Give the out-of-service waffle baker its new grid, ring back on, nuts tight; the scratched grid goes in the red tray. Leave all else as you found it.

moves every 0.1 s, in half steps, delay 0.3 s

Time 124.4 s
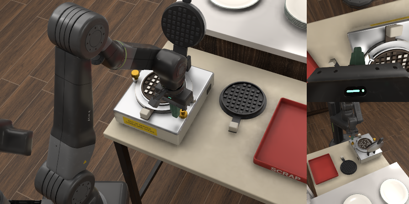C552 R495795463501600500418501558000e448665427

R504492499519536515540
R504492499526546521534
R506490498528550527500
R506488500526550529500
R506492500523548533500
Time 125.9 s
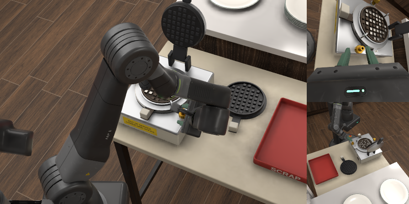C552 R500795463462563568545448573042e479675414

R507504496510522558500
R508504493508518558500
R508504493508516556500
R505504496506510546500
R501502497504506532500
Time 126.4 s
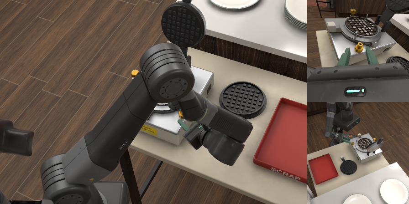C552 R503796462453532582581480554042e497689410

hold
R499500498501500504500
hold
hold
R498498501
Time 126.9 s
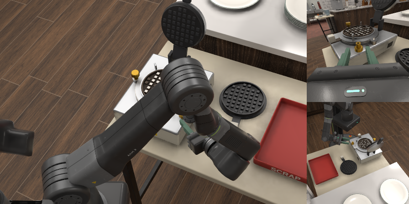C552 R504797461451517586587500549042e504697409

hold
R496498501
R497498503
hold
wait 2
R492508513
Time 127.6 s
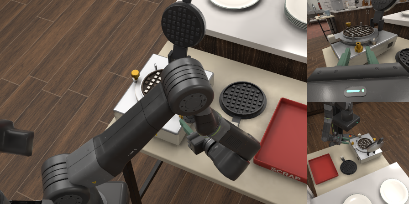C552 R504797461451517586587500549042e504697409

R486514528
R485514532
R484510528
R483506524
R486504521
R492502513
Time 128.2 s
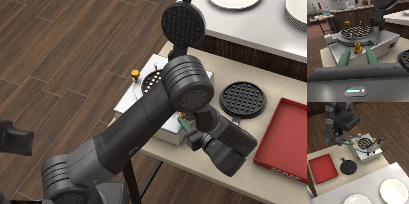C552 R502799466451517586587500549042e504698413

hold
hold
R499500498498500501460
R499500498498500501460
R497498499500500500460
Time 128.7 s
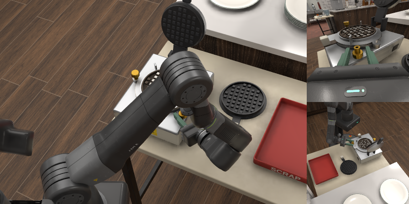C552 R499800471451517586587500549042e504699417

hold
R498500501500500500466
hold
hold
hold
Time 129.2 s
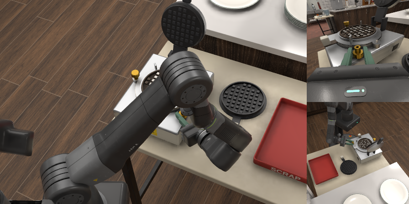C552 R499800471451517586587500549029e503699417

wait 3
R497492499492500494500
R497484499484500488500
R492484496474500485500
R492490494467500481500
R492494494464500478500
R489498493459500477500
R491500490457500476500
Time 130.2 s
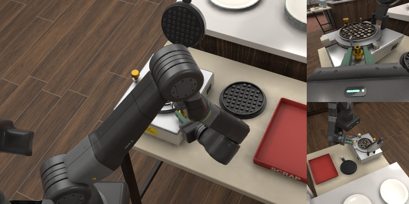C552 R499798470454534582587500549029e493687417

R491500490459500476500
R491500490459500477500
R493500490459500476500
R493500490459500476500
R491500490459500476500
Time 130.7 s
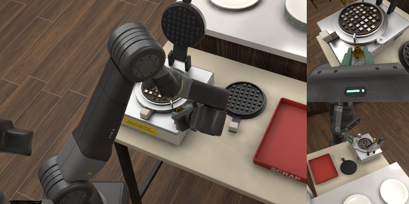C552 R497798468464568564587500549029e476674419

R491500490457500476500
R493500490457500478500
R493502490459500477500
R493502490459500476500
R493502490459500476500
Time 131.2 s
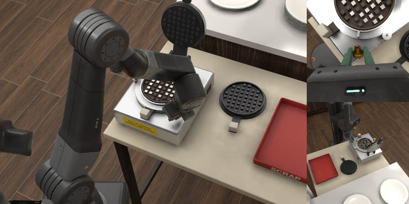C552 R495798465484595527587500549029e455666424

R493502490457500476500
R495502491457500476500
R495502491459500477500
R495500491464500478500
R496500493469500481500
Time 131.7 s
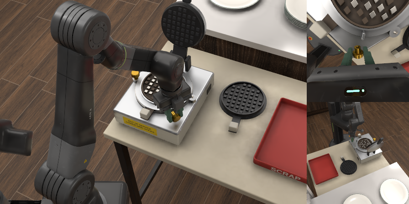C552 R494799463504600491587500549029e448667432

R496502495477500486500
R496506495487500492500
R499510496492500494500
R499512496492500496500
R497508499
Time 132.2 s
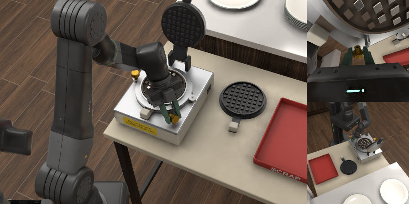C552 R493800462523589460587500549029e445673445

hold
hold
hold
hold
R499500496
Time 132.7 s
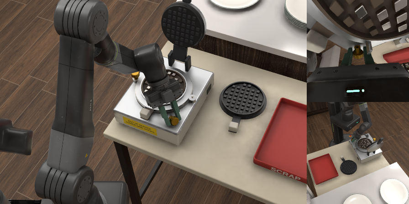C552 R493802461525586456587500549029e446675448

R501500496
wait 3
R497498499500500500513
hold
hold
R499498498
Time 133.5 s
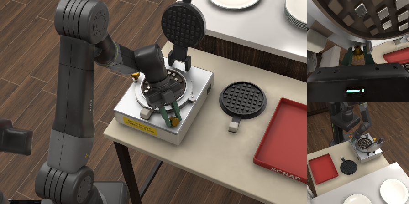C552 R493802461525586456587500549029e446675448

hold
hold
hold
R499498498510500505500
R499496498518500511500
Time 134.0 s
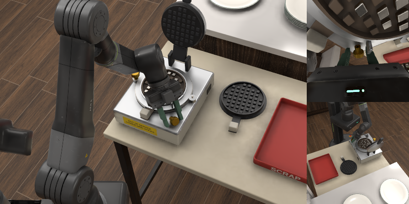C552 R493802461525586456587500549042e446675448

R501492497528500516500
R501492497536500520500
R499494498541500523500
R499496498541500523500
R500496500541500523500
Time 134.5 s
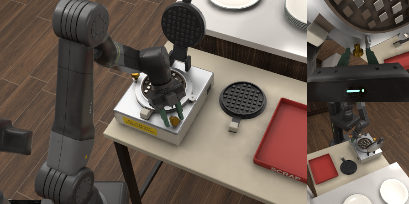C552 R493801461514596475587500549042e447670438

R498498501541500523500
R498498501541500523500
R498496501541500524500
R499496503541500524500
R497498503541500524500
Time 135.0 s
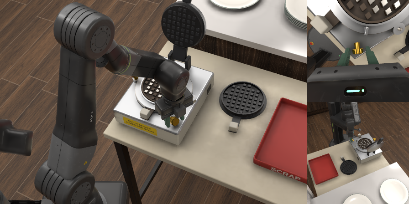C552 R493801461492599514587500549042e453666426

R495498504541500524500
R497498503541500523500
R496500501538498521500
R496500501536498520500
R496500501533500519500
